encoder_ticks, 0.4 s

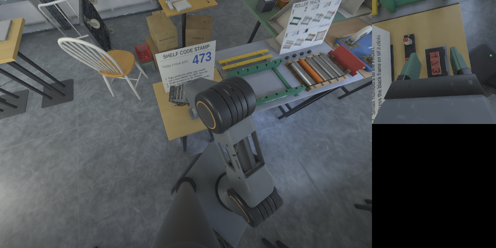R joints -70 43 100 124 -68 140, 344 363 930, 66 -43 -61, -54 -84 1, 66. Torso joints 522. Base. Camera -15 202 1525, 29 23 -93, 62 -78 0
1250,2536,3184,3459,1275,3639,66,522,0,0,2048

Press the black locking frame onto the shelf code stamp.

1203,2430,3201,3512,1195,3585,66,522,0,0,2048
